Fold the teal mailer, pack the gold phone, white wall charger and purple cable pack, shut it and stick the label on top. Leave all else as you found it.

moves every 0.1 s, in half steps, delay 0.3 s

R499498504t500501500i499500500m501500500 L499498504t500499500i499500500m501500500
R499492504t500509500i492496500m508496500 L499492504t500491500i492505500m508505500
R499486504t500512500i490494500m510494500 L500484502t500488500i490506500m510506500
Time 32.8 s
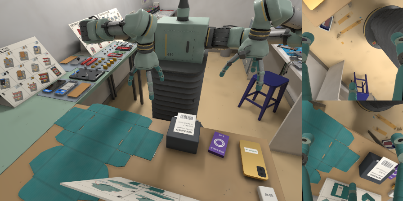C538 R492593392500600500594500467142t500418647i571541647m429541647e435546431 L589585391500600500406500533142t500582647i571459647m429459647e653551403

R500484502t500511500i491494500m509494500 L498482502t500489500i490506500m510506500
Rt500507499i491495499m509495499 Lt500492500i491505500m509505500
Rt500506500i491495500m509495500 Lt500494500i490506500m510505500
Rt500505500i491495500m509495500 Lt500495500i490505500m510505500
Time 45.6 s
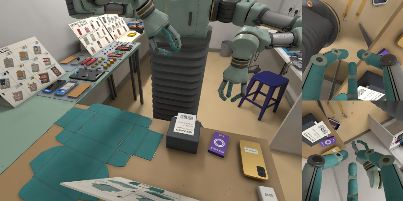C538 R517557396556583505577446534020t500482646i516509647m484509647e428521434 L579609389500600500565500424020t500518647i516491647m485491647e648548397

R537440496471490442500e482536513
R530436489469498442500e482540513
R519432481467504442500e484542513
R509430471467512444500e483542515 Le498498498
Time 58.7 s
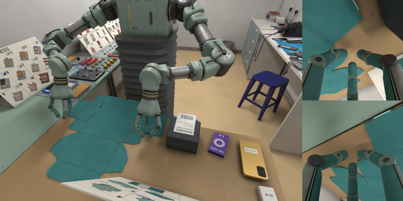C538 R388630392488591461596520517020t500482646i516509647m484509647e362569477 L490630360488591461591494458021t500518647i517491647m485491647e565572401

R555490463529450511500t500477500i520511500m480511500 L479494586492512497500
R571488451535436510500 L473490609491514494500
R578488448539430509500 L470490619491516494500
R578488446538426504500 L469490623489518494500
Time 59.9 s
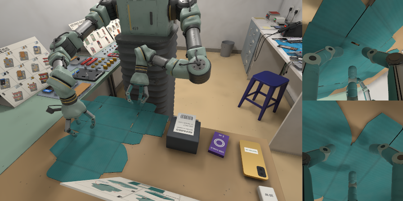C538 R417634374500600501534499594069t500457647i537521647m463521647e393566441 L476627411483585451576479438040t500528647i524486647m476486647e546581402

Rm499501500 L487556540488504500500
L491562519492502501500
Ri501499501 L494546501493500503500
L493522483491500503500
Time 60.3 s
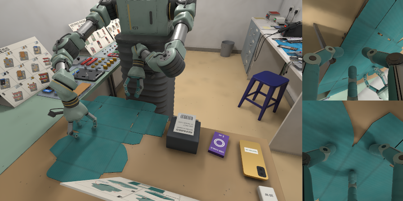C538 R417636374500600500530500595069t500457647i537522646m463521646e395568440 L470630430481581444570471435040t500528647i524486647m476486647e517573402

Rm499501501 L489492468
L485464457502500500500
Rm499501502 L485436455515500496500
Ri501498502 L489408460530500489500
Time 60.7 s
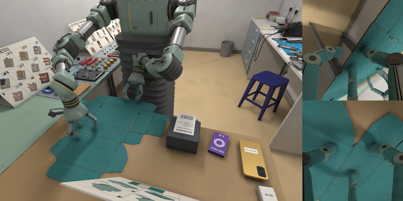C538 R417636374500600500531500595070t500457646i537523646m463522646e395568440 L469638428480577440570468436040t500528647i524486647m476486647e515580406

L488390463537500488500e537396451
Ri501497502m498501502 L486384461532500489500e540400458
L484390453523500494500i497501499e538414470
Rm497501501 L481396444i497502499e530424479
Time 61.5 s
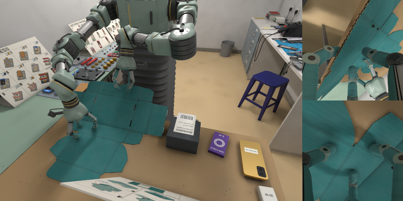C538 R417636373500600500531499595070t500457646i537523647m464522647e395568440 L463606411487591461568480430042t500528647i526485647m476486647e526550393

L471438410476500508500i496502499
Ri501496501 L470450404470500509500i496502499
Rm496501501 L470462404470498511500
L471474410472500509500
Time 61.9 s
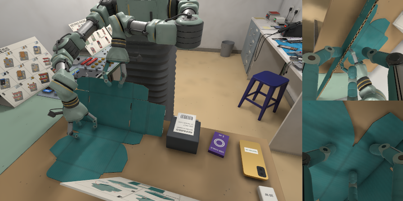C538 R417636374500600501531499595069t500457646i537522647m464521647e395568440 L458591396486589457568477431041t500528647i525486647m476486647e529541391

Ri501495501m495501501 L484488451485500506500e502530502
L504500513502500500500
L523514569517500495500
L532528599528500491500
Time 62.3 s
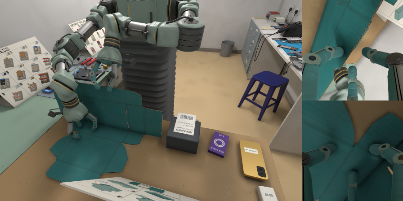C538 R417636374500600501531500595069t500457646i537522647m464521647e395568440 L452584377481579442570469436040t500528647i524486646m476486647e530543391

Rm495502501 L535546605530500489500
L533560605528500491500e494512501
L532572599521500493500i501500500e487534506
L531582594e485550508
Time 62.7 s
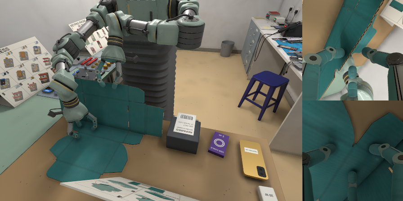C538 R417636374500600501531499595069t500457646i537522647m463521646e395568440 L455586387483584449569473433039t500528647i522487646m476486647e530541391

L527584582i501499501e482554509
Ri502495500 L523584569502500498500i501499501e482562513
Rm495502501 L517564545
L508534524i501500500
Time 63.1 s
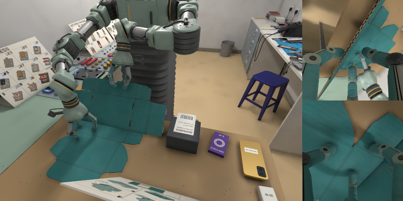C538 R417636374500600501531499595069t500457646i537522647m463521646e395568440 L462602409487591461568480430039t500528647i523487646m476486647e528545392

Ri502495501m494503502
hold
hold
Ri502494501
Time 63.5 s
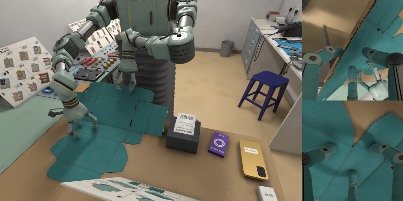C538 R417636374500600501531499595069t500457646i537522646m463521646e395568440 L465613416487591461568480430040t500528647i524486647m476486647e525554394

hold
L500498498
hold
Rm493503501 L500500498
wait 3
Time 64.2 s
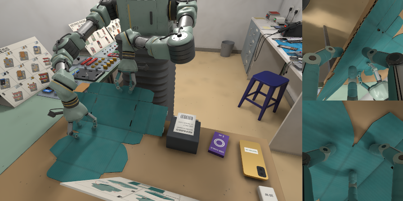C538 R417636374500600500531499595069t500457646i537522646m463521646e395568440 L465613416487591462568480430040t500528647i524486647m476486647e525554394

R497492508t500492500i511499502m484508501 L509490532t500507500i506496500m494497500
R494470511498502502500t500491500i513500501m482509500 L521476556
R486442522498516500500i513502500m484509499 L530444536502500500500e491438494
R480424535498534500500i502505499m501500499 L538416492504498501500e543426483
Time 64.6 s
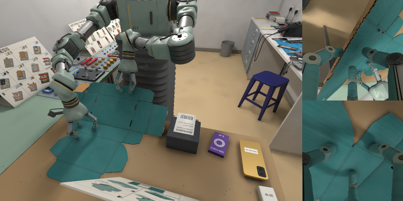C538 R417636374500600501531499595070t500457646i537522646m463521646e395568440 L465613416487591462568480430041t500528647i524486647m476486647e525555394

R473434552498558500500i497505499m507497500 L541410448505496505500e599452478
R471456564500578498500 L542424422506494513500
R468472570500590498500m504498500 L537452399506492523500
R468478570502592498500m502499500 L534476386505488529500
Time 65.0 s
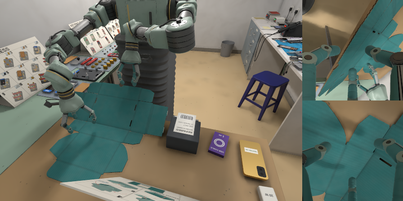C538 R414628377500600500540500592095t500448646i549522647m447530646e388563443 L469604420487592462569481430053t500535647i530483647m470483647e524543392

R468480570503592496500 L531488379505486531500
R466480569503594496500 L531490379505488533500e624584537
R466480571503594496500 L529492379506488534500e602580542
R466480571502594498500 L528494381506490534500e584564541
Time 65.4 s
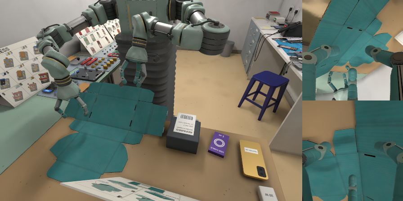C538 R408621391501600499586500551088t500448646i545526647m454526647e375558452 L476593400475591466575495434054t500535647i530483647m470483647e551546391

R466478569502594498500 L522494380506490536500e561552537
R466480567503592496500 L514496381506490538500
R469482564503584496500 L495502384507488542500
R473488554503572496500 L477508386505488543500
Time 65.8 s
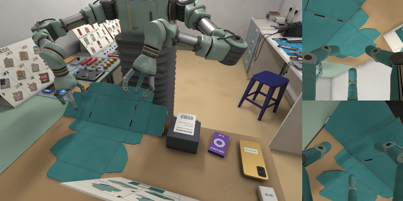C538 R401618404502600499600498491088t500448646i545526647m454526647e364552464 L481592377459585468578515440054t500535647i530483647m470483647e571560398

R484508536502544498500 L457514395504488545500
R493532515 L441518405502490545500
R499554504502504500500 L428524411502492547500
R500562500 L423524416504494545500
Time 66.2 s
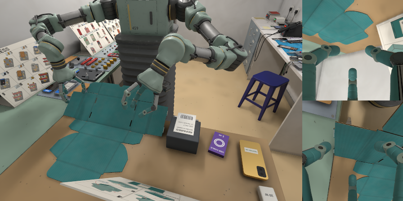C538 R395615415503600499581497442088t500448646i545526647m454526647e357547475 L479593354440573468575539447054t500535647i530482647m470483647e576568403

R502566502 L427524427505496541500
R502564502 L437518441504500535500
R502558502 L457510466502500523500
R502552502
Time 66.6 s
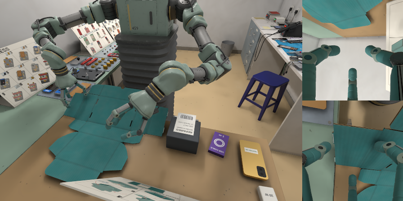C538 R394626416503600500579497438088t500448646i545526647m454526647e357552476 L467597335423554467563561452054t500535647i530482647m470483647e564578403

R504540503
R504528503
R501526506m500501501
R501526506i500501501
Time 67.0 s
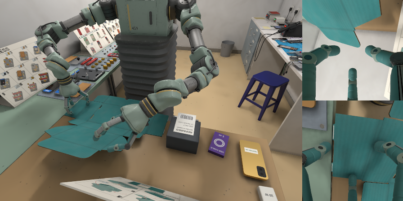C538 R394637416503600499579497438088t500448646i545526647m455526646e359559476 L460599329416544467555569453054t500535647i530482647m470483647e553582403

Rm501502501
hold
hold
Rt500500501i499502502m500503502
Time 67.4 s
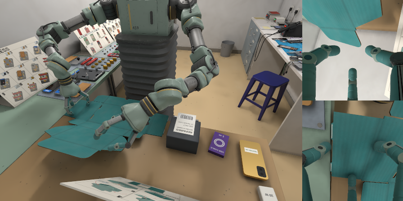C538 R395637415503600498579496438087t500448646i545525646m455524646e359560476 L460599329416544467555569453054t500535647i530482647m470483647e553582403

hold
Rm501504502 L496498501
Ri499503502
hold
Rm500505502 L498498500
hold
Ri499504502
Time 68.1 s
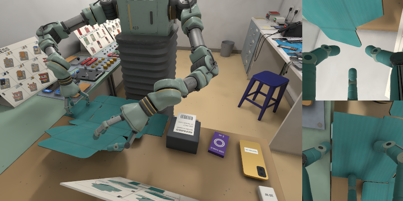C538 R395637415503600498578496438087t500448647i545525646m455525646e359559476 L459599329416544467555569453054t500535647i530482647m470483647e552582403

Rm500505502 L490512496
L478534488
Rm500506502 L460550485
Ri499504501 L447552487
L440538498
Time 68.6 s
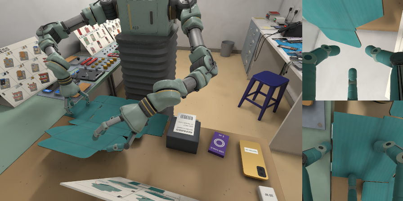C538 R395637415504600498578496438087t500448647i545525647m455525647e359559476 L458600329416544467555569453054t500535647i530482647m470483647e551582403

Ri498505501 L437518510
Rm499506501 L451486526493512491500
Rt500499499m499507501 L478450545486536475500
R503528507 L504422560478556464500
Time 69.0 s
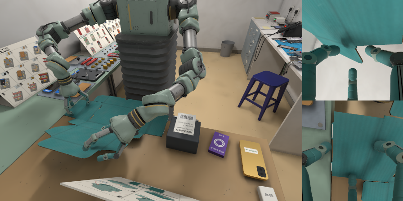C538 R394637415504600497578495438087t500448647i546525647m456525647e359559476 L448609327416544468554570453054t500535647i530482647m470483647e540583403

L519410568476566461500
L524412575478566462500
L526414584483556459500
Rt500500501i497504501 L527424590483546455500t500500499
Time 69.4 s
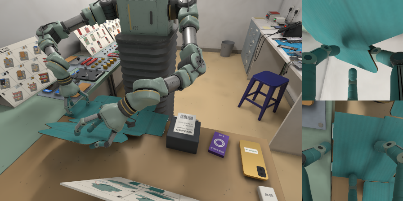C538 R394637415504600497578495438088t500448646i546526647m456526647e359559476 L445600336418555483551555434054t500535647i530482647m470483647e538577400

Rt500501501m498506501 L530434598486540451500
L533446603488538453500
Rm498506501 L537456606491536456500t500499500
L539466606495536461500
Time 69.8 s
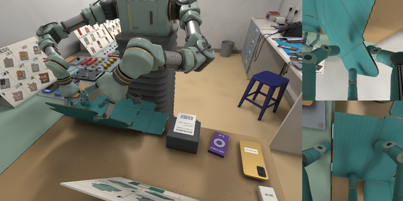C538 R394637416504600497578495438088t500448646i546526647m456526647e359560477 L450585353433575501536533413054t500536647i530482647m470483647e542563394

L538472608498536465500
L540482610499536469500t500498500
L542490611501536472500
Rm497506501 L542502611502534476500
